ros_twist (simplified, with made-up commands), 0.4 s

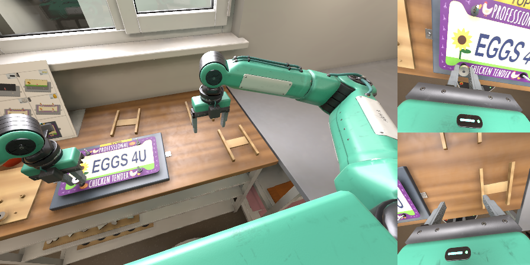R 500 -167 117, 0 0 -100, 0 -100 0, 92. L 443 275 65, 1 0 -100, 0 -100 0, 23. Base. Head -16 48. Camera 130 -21 525, 64 -19 -75, -28 -96 0

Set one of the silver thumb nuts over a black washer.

right_twist: {linear: {x: 0.000, y: 0.000, z: 0.000}, angular: {x: 0.00, y: 0.00, z: 0.00}}
right_gripper: {position: 0.092}
left_twist: {linear: {x: 0.000, y: 0.000, z: -0.037}, angular: {x: 0.00, y: 0.00, z: 0.00}}
left_gripper: {position: 0.015}
cmd_vel: {linear: {x: 0.000, y: 0.000}, angular: {z: 0.000}}
head: {pan: 0.00, tilt: 0.00}
